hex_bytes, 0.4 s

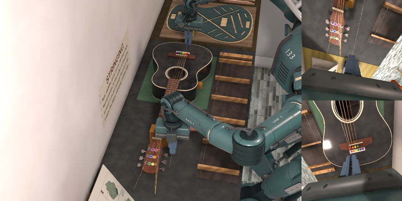R 142 1230 1693, -1 100 -1, -97 -1 23, 5. L 50 1207 1036, 0 100 -7, 99 -2 -16, 0. Base. Camera 2086, -1 69 73, 100 2 0

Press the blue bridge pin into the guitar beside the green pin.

9009998F67FD7F3802FFF7366AF8D77FC7D97D7FFF800800800
